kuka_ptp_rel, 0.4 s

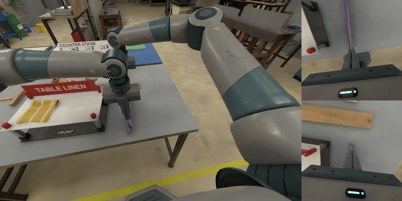R joints 106 15 -110 78 -72 78 67, 687 -60 127, 0 0 -100, -16 -99 0, 2. L joints 98 14 -92 115 -83 87 91, 466 -26 125, 0 0 -100, -16 -99 0, 2. Torso joints 649. Base. Camera 133 -26 555, 66 -22 -72, -32 -95 0

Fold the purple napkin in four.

R: PTP_REL {A1 -3.11, A2 5.28, A3 -2.31, A4 4.66, A5 -4.07, A6 -4.11, A7 -0.27}
R: GRIP(0.6)
L: PTP_REL {A1 -4.31, A2 -6.40, A3 -3.24, A4 -4.18, A5 -5.19, A6 -2.35, A7 2.39}
L: GRIP(3.6)
